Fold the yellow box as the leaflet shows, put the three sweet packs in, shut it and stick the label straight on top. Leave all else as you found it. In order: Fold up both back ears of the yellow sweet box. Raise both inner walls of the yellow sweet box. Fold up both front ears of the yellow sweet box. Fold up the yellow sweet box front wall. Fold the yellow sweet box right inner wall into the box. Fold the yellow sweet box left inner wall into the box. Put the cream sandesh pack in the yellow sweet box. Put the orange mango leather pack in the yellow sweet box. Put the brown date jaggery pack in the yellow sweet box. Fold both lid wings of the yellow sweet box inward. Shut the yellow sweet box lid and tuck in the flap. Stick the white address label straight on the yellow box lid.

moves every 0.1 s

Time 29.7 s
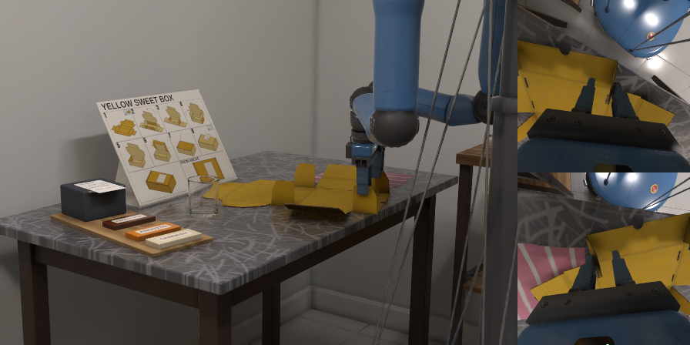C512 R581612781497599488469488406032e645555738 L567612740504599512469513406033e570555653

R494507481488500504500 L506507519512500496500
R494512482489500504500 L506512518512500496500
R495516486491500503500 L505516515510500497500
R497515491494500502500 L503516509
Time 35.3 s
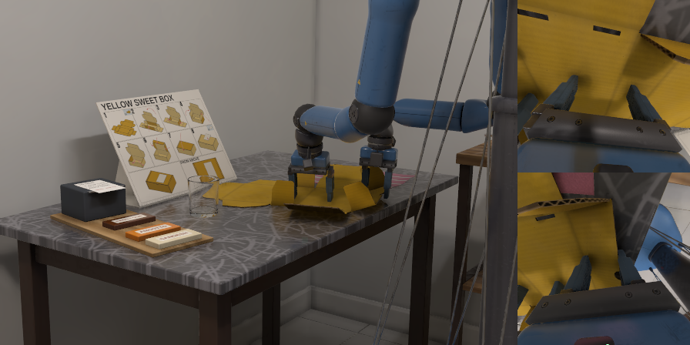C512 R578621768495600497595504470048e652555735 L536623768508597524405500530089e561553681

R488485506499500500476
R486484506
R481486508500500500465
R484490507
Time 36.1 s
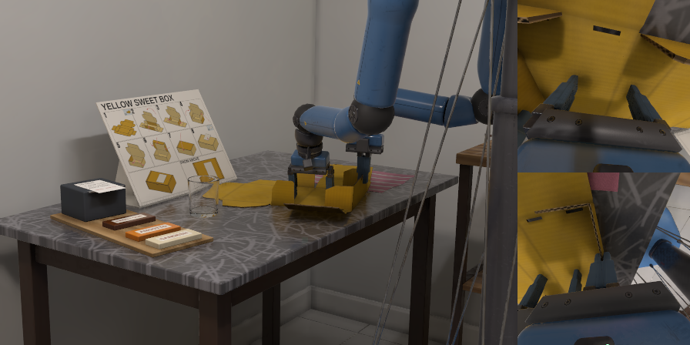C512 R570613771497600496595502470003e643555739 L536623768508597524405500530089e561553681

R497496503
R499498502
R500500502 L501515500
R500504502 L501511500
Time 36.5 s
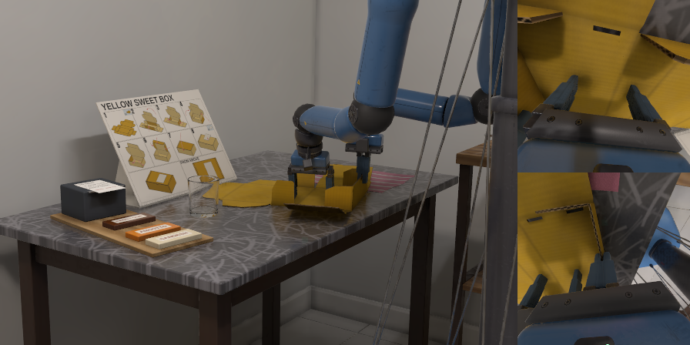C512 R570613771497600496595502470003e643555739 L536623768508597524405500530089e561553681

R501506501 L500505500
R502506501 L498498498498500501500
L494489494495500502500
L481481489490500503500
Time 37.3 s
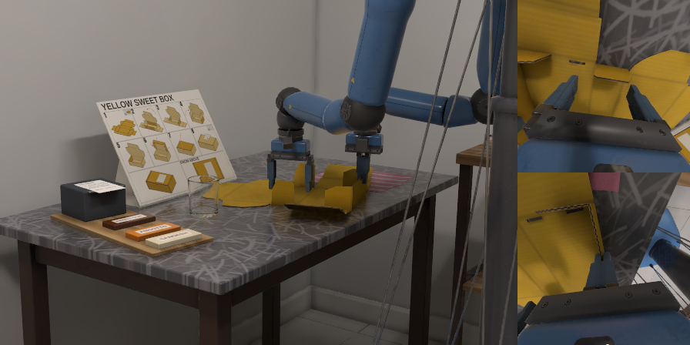C512 R569613771497600496595501470003e643555739 L519614755500600501405500530089e557552685

L488500478
L496500488
hold
hold
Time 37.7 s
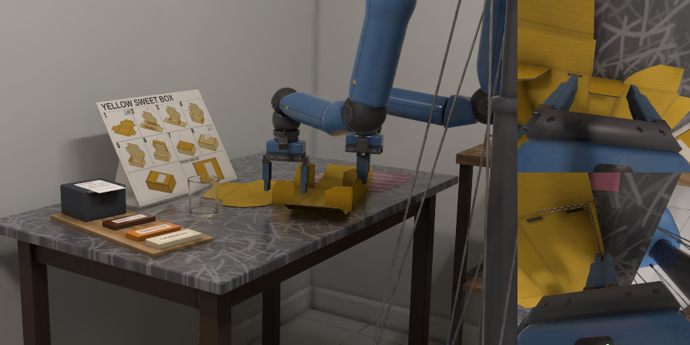C512 R569613771497600496595502470003e643555739 L517614750500600500405500530089e557552682

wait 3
L499501501
hold
hold
L500501501
hold
L501501501500499500495
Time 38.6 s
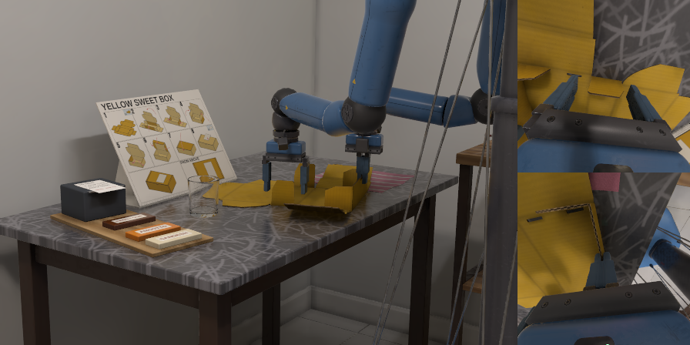C512 R569613771497600496595502470003e643555739 L517615750500600500405500530089e557552682

L504501500
R501506501 L507500498500500501487
L509496497
R501506500 L510492497500500500479
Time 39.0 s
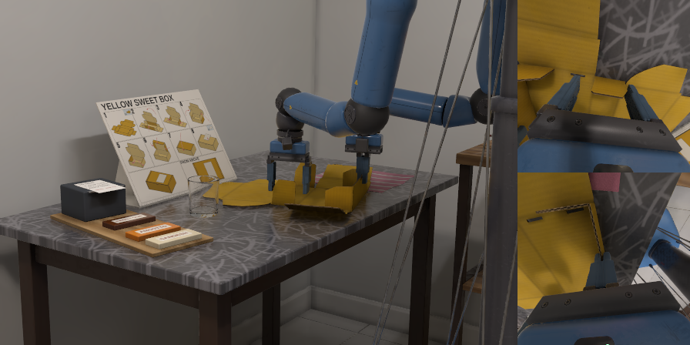C512 R570613771498600496596501471003e643555739 L519614750499600501404499529077e559553680

L514490496
L517490495
R499506500500502500500 L519492494
L521495493
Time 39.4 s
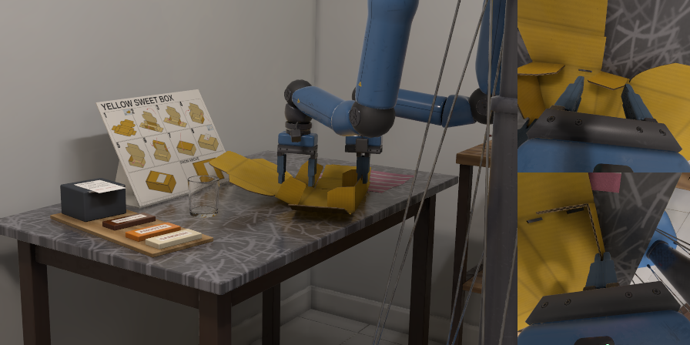C512 R570613771499600495596500472003e642555740 L524609749498600501404498530069e562554677

R499506499 L523498492
L524501492
L523504492
L522507492
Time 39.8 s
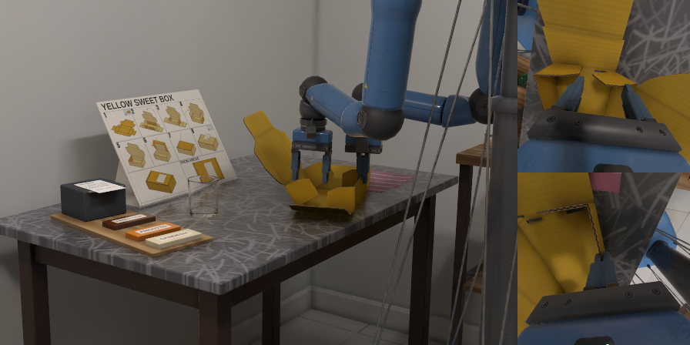C512 R570613771499600495596500472003e642555740 L533606746497600501405497530069e565555671

L521511492
L519513493
L513514496
R499505499 L506513500
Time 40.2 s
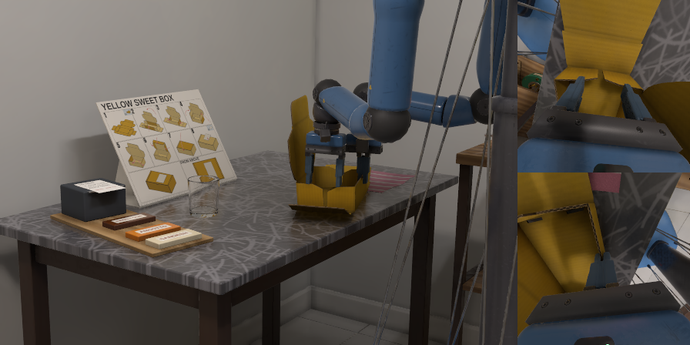C512 R570613771498600495596500472003e642555739 L541608743497600501404497529067e568555667

R497501500 L502513502
R496496500 L502514503
L502515502
R496497501
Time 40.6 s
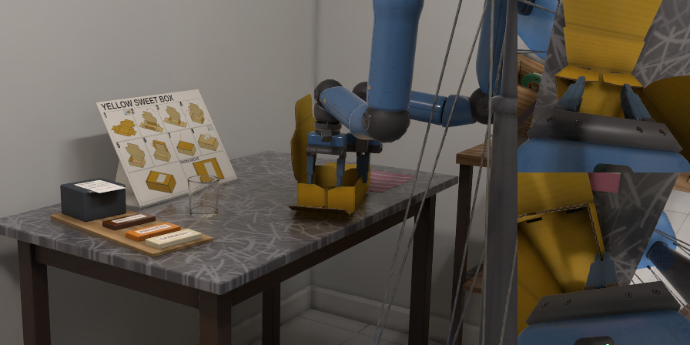C512 R570612771499600497596500472003e642555739 L542608745497600501404497529065e567555669

hold
hold
hold
R499501501500500500500
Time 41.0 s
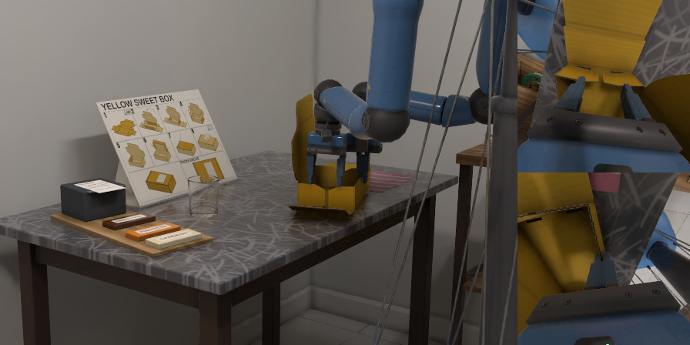C512 R570612771499600497596500472003e642555739 L542609745497600501404497529065e567555669

hold
hold
L500514498
R499501501500500500500
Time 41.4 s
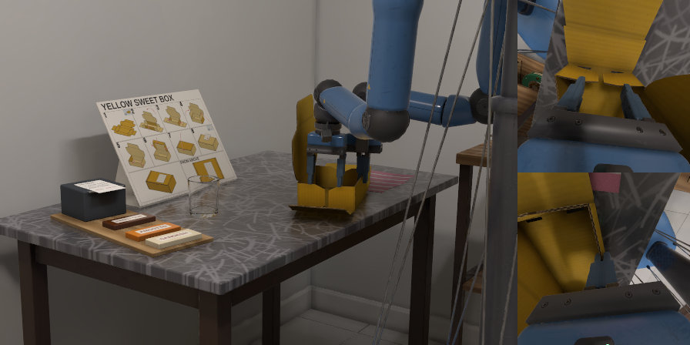C512 R570613771499600496596500473003e642555739 L542609745498600501404498529066e567555669

hold
hold
hold
R498500501500500499527
hold
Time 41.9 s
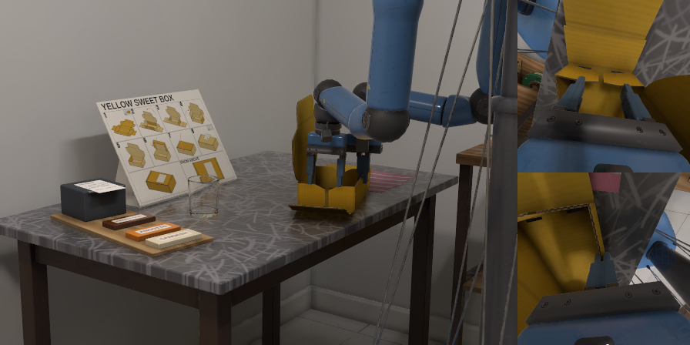C512 R570613771499600496596499473003e642555740 L542609745498600501404498529066e567555669

hold
hold
R499501501500500500530
R500494501500502501500
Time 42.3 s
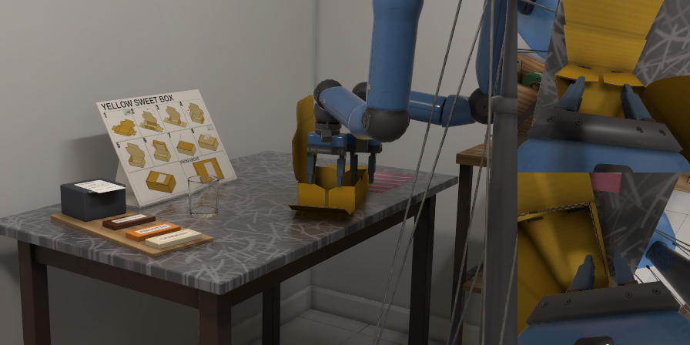C512 R570613771499600496596500473043e642555740 L542609745498600501404498529066e567555669

R502483502500504501471
R503478513500509500500
R504479530499517500500
R502485545498526501500
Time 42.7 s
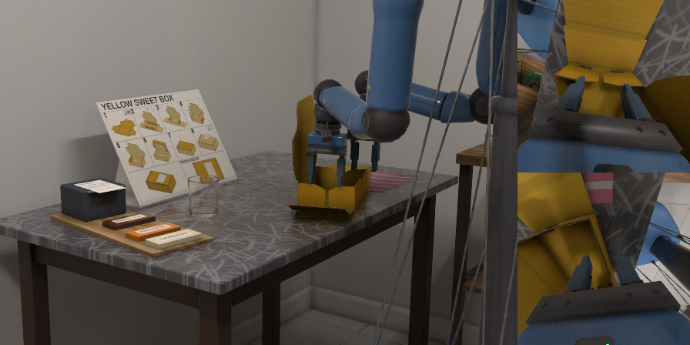C512 R572604777497600496591501459038e641555740 L542609745498600501404498529066e567555669

R498492556498533501500
R496498560498537500500
R494502560498538498500
R493504559498538496500
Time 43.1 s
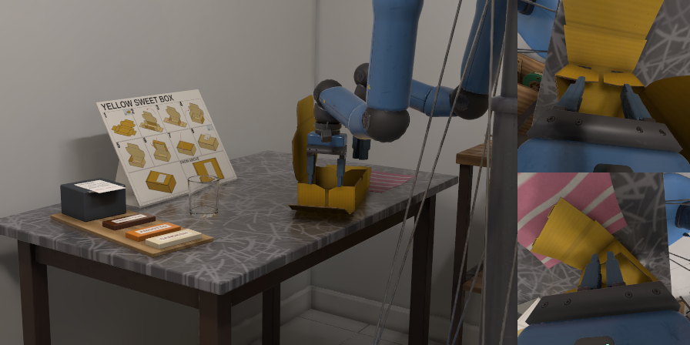C512 R571602799494600495563500422014e632553751 L542609745498600501404498529066e567555669

R492505558498537495493
R493508556499537495500
R494512552499538496500
R496522543500534497500
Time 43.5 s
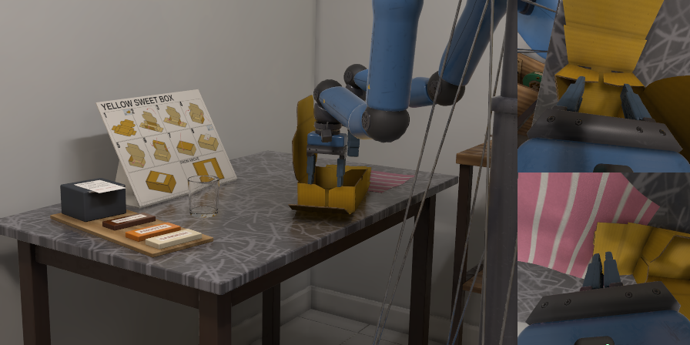C512 R569605826498600493502493400005e620546769 L542609745498600501404498529066e567555669

R498533531501527497500
R499536517501517498500
R498531507501507499500
R498521502501502500500
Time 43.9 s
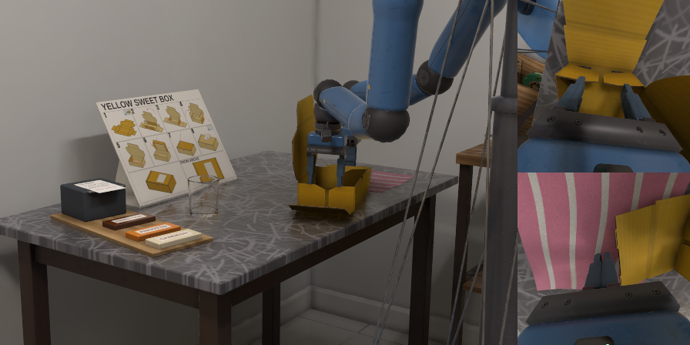C512 R569619835499600494474494404005e616541777 L542609745498600501404498529066e567555669

R498510500
hold
hold
hold
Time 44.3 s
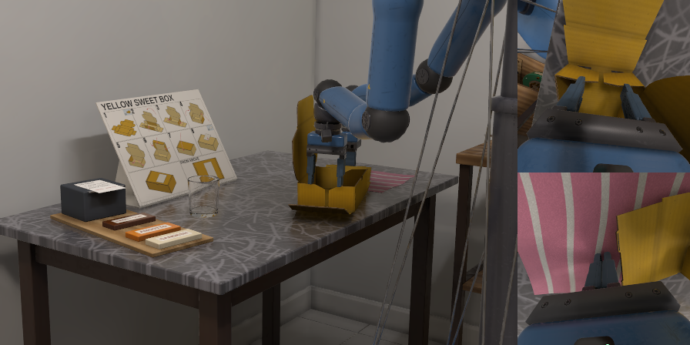C512 R568621835498600495474495404005e616541777 L542609745498600501404498529066e567555669

hold
hold
R497502501
hold
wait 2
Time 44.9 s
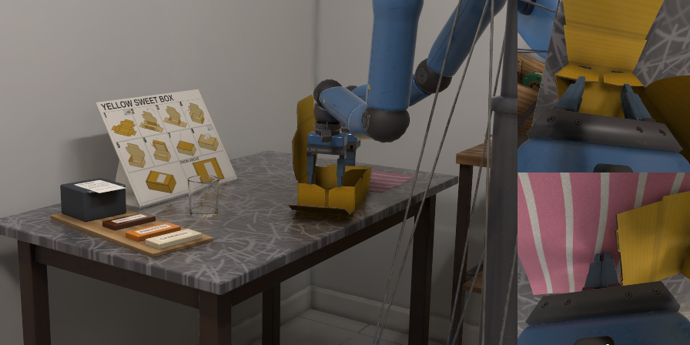C512 R568622835498600495474495404005e615540777 L542609745498600501404498529066e567555669

R499501499499500500505
R499500496498500501515
R498494494494500503500
R496488491489500506527
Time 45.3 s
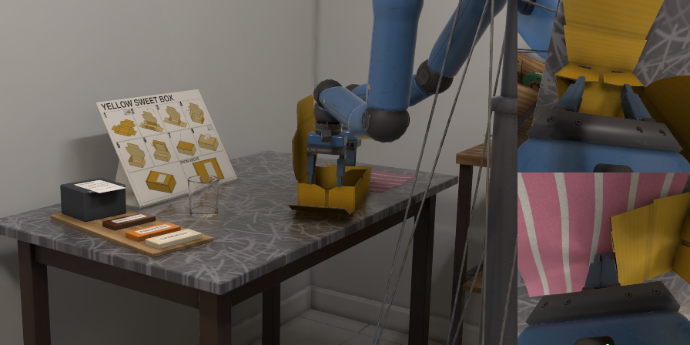C512 R568619833495599488474488404011e616541777 L542609745498600501404498529066e567555669

R492484487486501509500
R488484480484502511526
R484487476485502511500
R483489474487502510507
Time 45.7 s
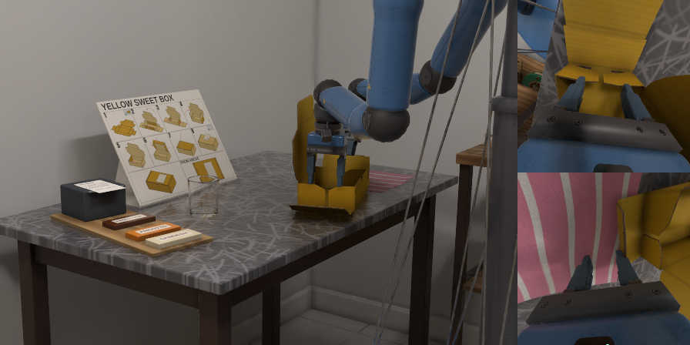C512 R564612825479593469476464410048e618541779 L542608745498600501404498529066e567555669

R481489471492502508500
R479490464497502507503
R478488464500503506500
R479489465501503505507
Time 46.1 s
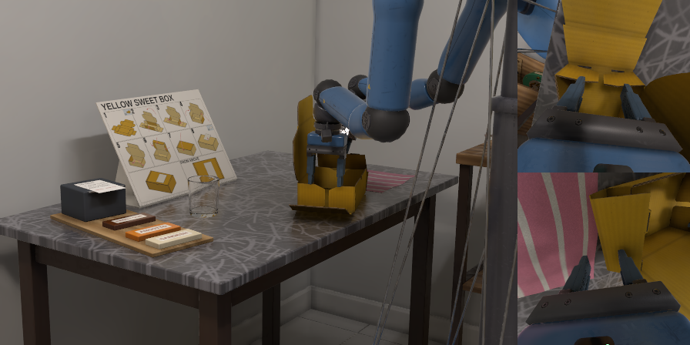C512 R556606811469589466477458412058e622546770 L542609745498600501404498529066e567555669

R483495471501502503500
R487502476500502503506
R490505478
R492507478499501502504
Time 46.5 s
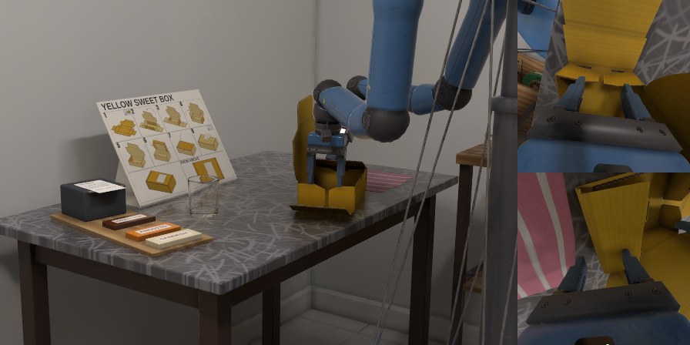C512 R551606799465588467477457413068e625550761 L542609745498600501404498529066e567555669

R492508481498501503500
R493510484498502503496
R496514488498502503500
R497517493499502504484
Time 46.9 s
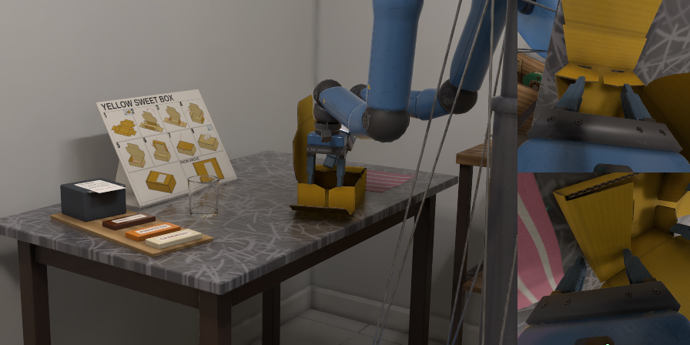C512 R549610793460585465477454414068e627551757 L542609745498600501404498529066e567555669

R498519498501502505500
R499520501505503504468
R500519501514503503500
R500518498523503501490
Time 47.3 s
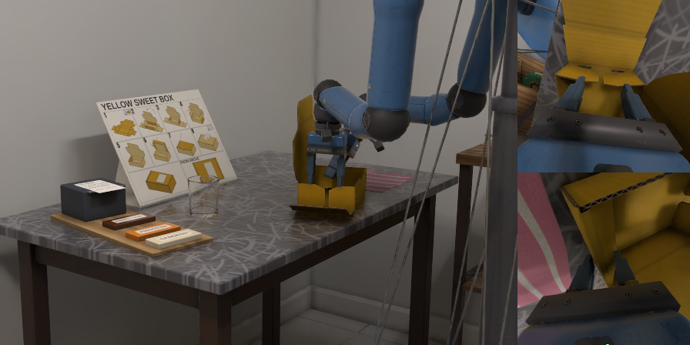C512 R550616795453586482475468409035e632553752 L542609745498600500404498529066e567555669

R500516500528502500486
R500512503527501500490
R501509505519500501490
R502508509512500502490
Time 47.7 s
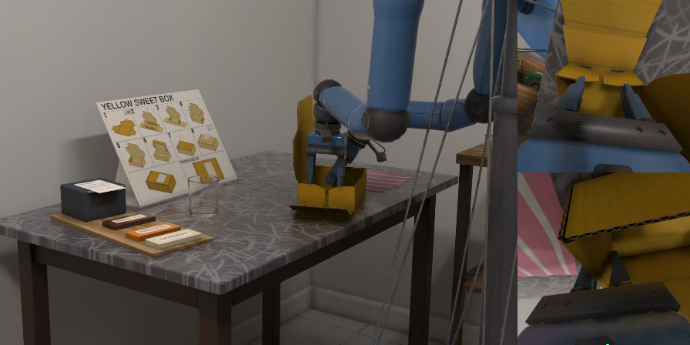C512 R550618796451586513475500403029e640555742 L542609745498600502404498529066e567555669

R502508509506500500490
R502509508503501499471
hold
R501509507503501499490
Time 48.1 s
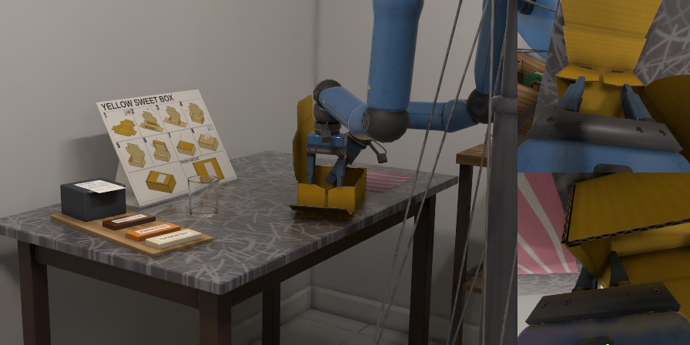C512 R550618796449585513475500403025e641555741 L542609745498600502405498530066e567555669

R501511507505501504490
R501513507507501508490
R501515505507501508490
R500513503506501508494
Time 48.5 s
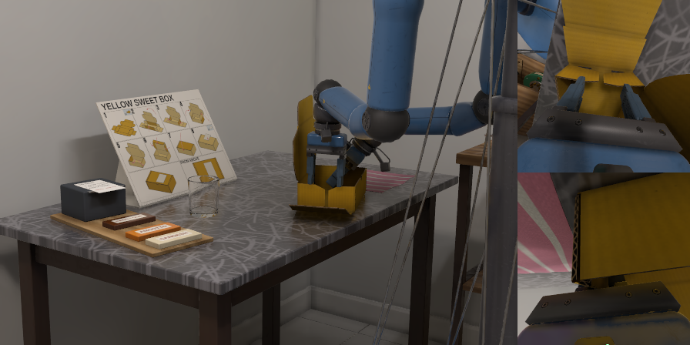C512 R550620797441579516475501403018e645555739 L542609745498600501404498530066e567555669

R499510504505501507500
R500513503505501508500
R501515503504501509500
R501516502504501508494
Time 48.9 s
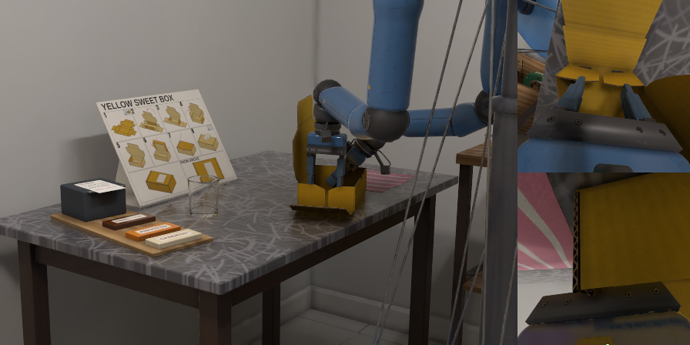C512 R550619798436575519474502403016e646555738 L542608745499600502404498530066e567555669

R502517502
hold
hold
R501517501503500507500
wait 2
R501513501501500501500
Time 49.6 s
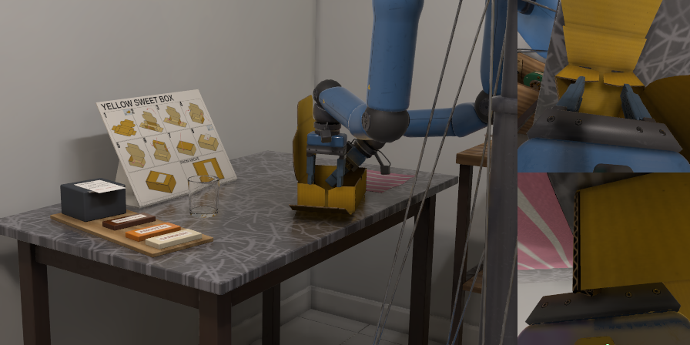C512 R550619798436575519474503403016e646555738 L542608745499600502405498530066e567555669

R501509501500501495500
R501506502498501489500
R501503503498501485500
R499500503500501488500
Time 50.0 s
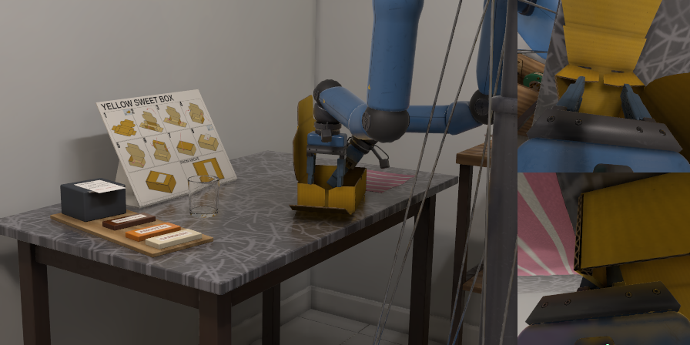C512 R551620798448584515475502403014e643555740 L542609745498600500404498529066e567555669

R498499503501501495500
R497501503503501504500
R497503503504501510500
R499504502504500510500
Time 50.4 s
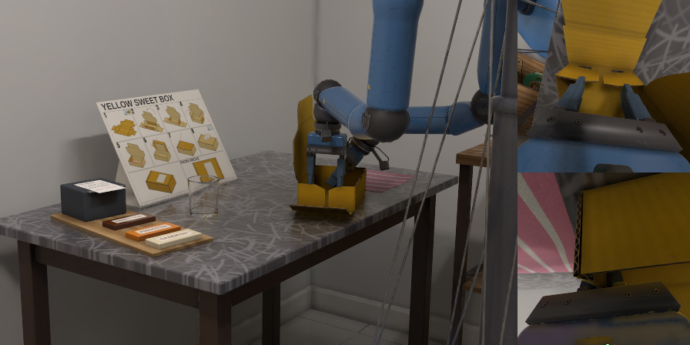C512 R550620798443580517475503403015e644555739 L542609745498600501404498529066e567555669

R500507501503501508500
R500510501503501509500
R501512501503501510500
R502514500503501509500
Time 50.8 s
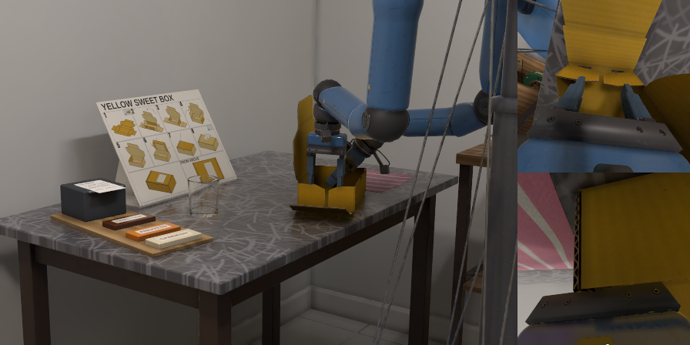C512 R550620798438576519475503403015e645555738 L542609745499600502404498530066e567555669

R502515500503501509500
hold
R502515499502500509500
hold
hold
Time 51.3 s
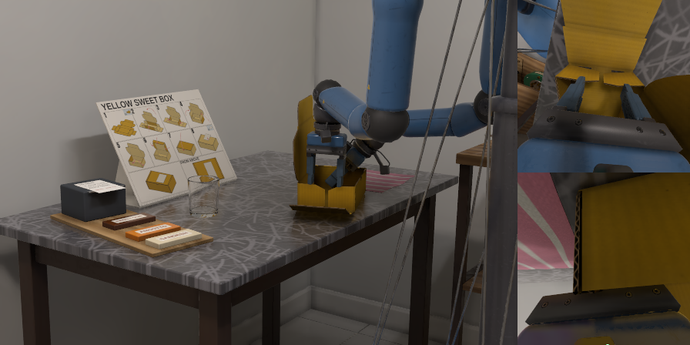C512 R550620799437575520474504403015e645555738 L542609745499600502405498530066e567555669

L499505498498498499460
L499496496499495499460
R502515499502500508500 L498488490501486499460
L497484482502476499460
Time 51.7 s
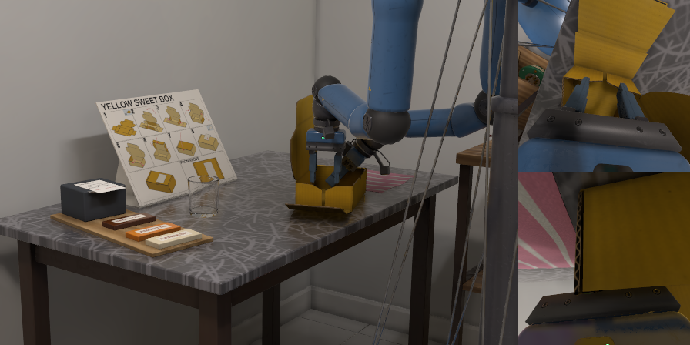C512 R550620800438575522472505404015e646555738 L542605741499600503401499515044e568555666

R501514496 L496489474502468498463
L495495469501464498500
R501514496 L494499467500462498500
R501513496501497506500 L494502467500462497500
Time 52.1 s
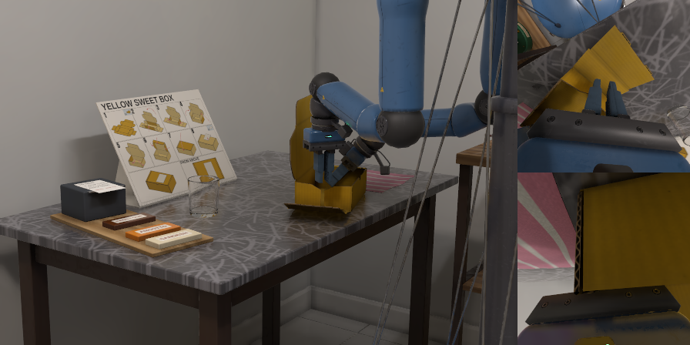C512 R550619800438575522472505404015e646555738 L539602726501600505408503460014e573555654

L494504467500462497500
R500512496 L494505466500462498493
L493508466499462498500
R500511496501497506500 L492514468499462498500
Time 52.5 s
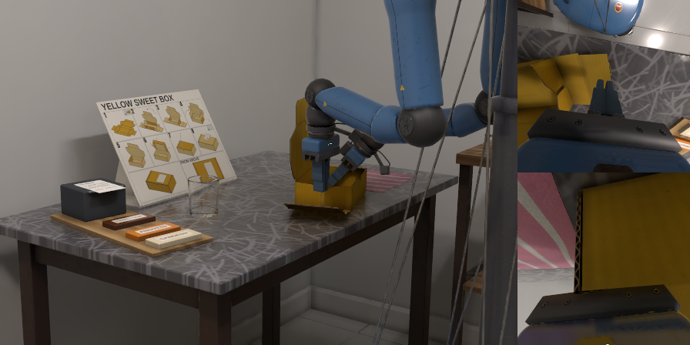C512 R550619800437575522471504404015e646555738 L536605710502600506446506416004e582553644

R500511496501497505500 L491525474499467499500
L491533481498475499500
L494533490498485500500
R499510497 L498526497499494500500
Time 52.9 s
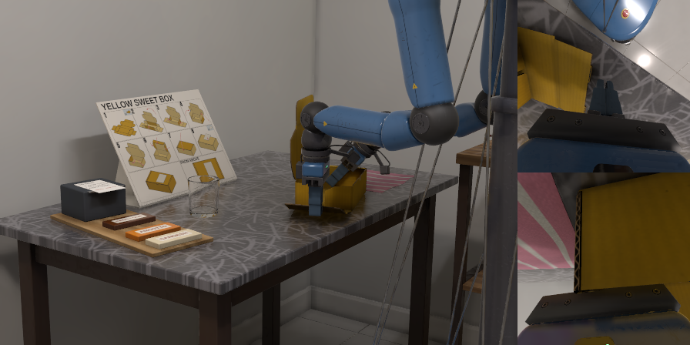C512 R550620799438575522472504404014e646555738 L533618702501600505476505403004e588551643

L500515500
hold
hold
hold
L494501504499502500500
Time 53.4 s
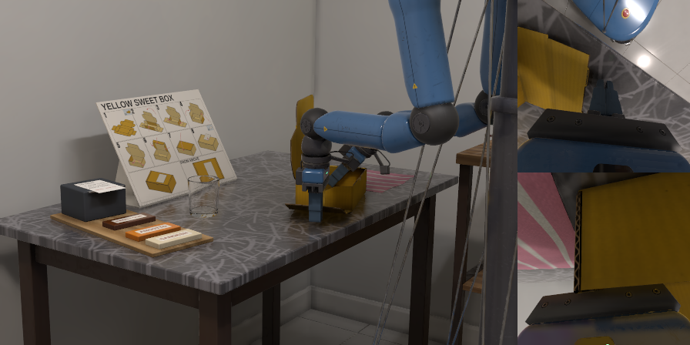C512 R550620799438575521472504404014e646555738 L533621702502600505476505403004e588551643

L489502506499504501506
L492501507501503500500
L499499508503501499516
L502493509507500500500
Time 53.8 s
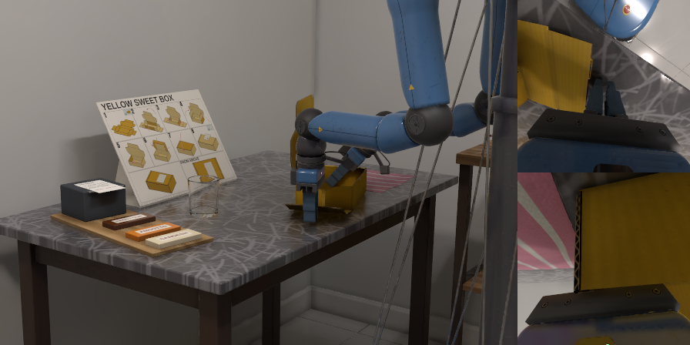C512 R550620799438576521472504404014e646555738 L531621705502600507472507404018e586552645

L502487511512500501514
L502484516516499501500
L501484524518498501513
L500487529518498502500
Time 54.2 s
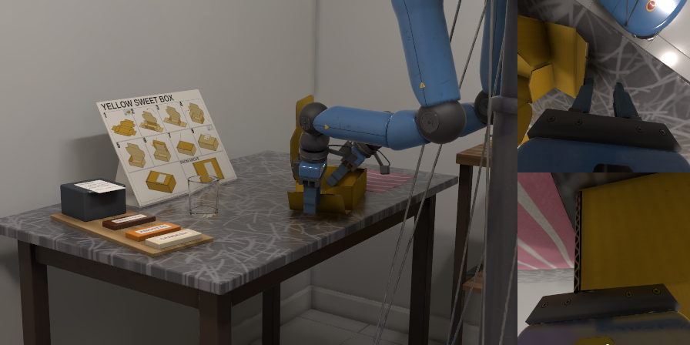C512 R550620799438575521472504404014e646555738 L532614711500596529474528408044e592550643

L500490532517498502506
L500489535511498503500
L499487540505497506503
L500486542502497506500
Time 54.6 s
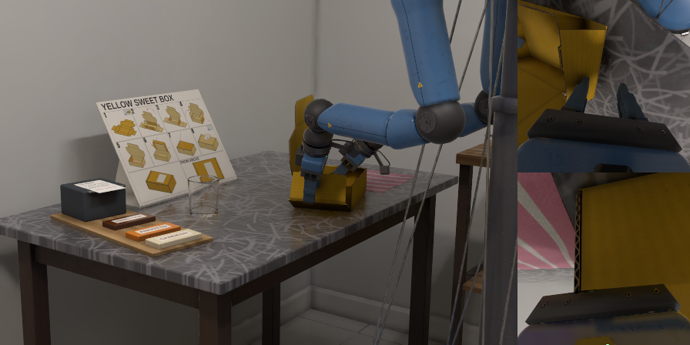C512 R550620800438575522471504404015e646555738 L532608725494590544474541413051e589551640

L501487542502497504507
L502494536501498503500
L503501528501499503506
L504504525502499502500
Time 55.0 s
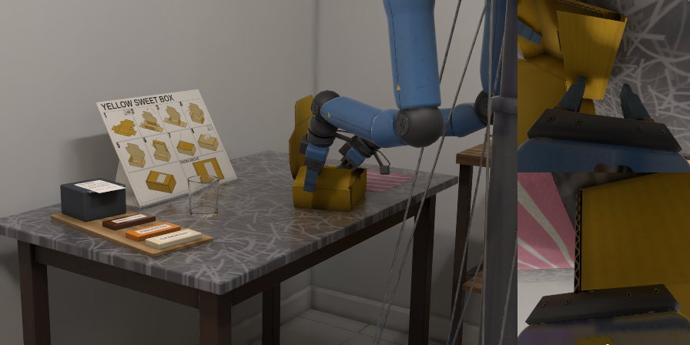C512 R550620800438575522471504404014e646555738 L533605738489588546475542413064e580553644

L505506524502499501504
L505507521502499501500
L504509517503499502496
L503513513503498502500
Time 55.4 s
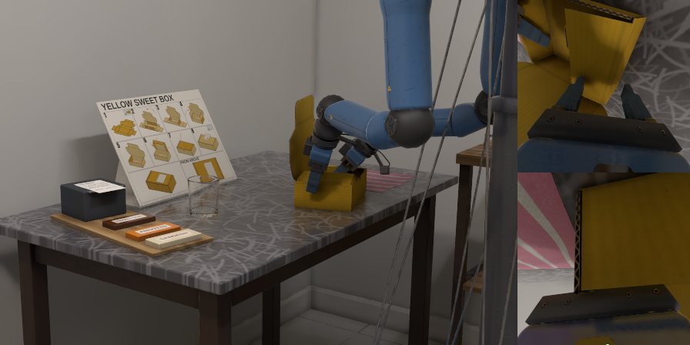C512 R550619800438575522471504404014e646555738 L535608748485586549475545414068e576554646

L502517508502498503484
L500519504501498505500
L500519501498497506468
L499517499489497510500
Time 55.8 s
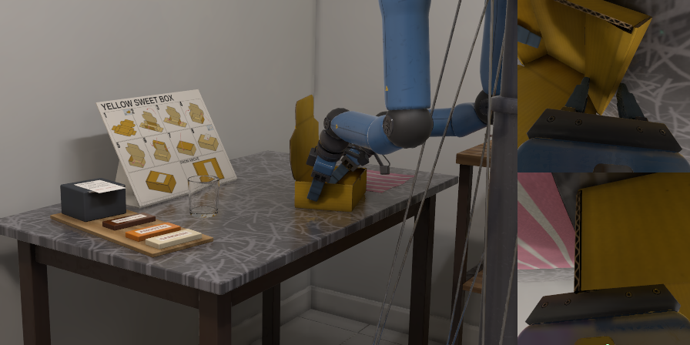C512 R550619799437575522472504404015e646555738 L536614749479584550475544414050e575554646

L499514502481497513490
L499513500477498515490
L497511497477499515465
L496507495483499512500
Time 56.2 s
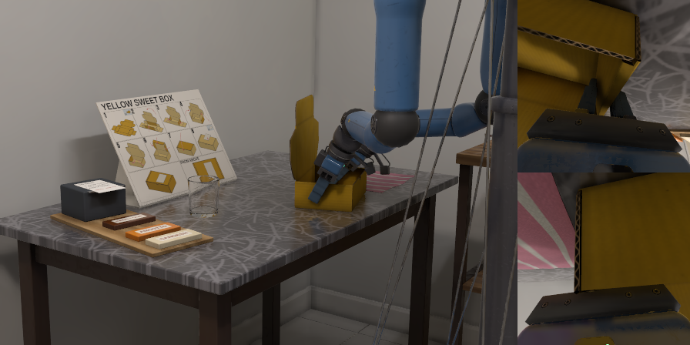C512 R550619799437575522472504404014e646555738 L536618747456588520472508404026e570555657

L496506492489499508500
L496507491
L496507492494498502500
L496507492
